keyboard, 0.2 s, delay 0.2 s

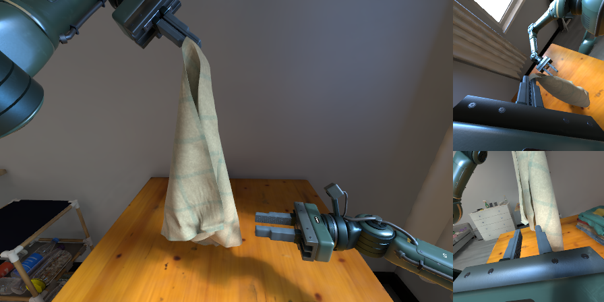R 72 287 305, -99 0 13, 13 0 99, 28. L -60 -50 374, 79 57 -23, -62 70 -36, 2. Base. Head 0 22. Camera 1245, 0 38 93, 100 0 0

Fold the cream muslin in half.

R> a13 w1 x3
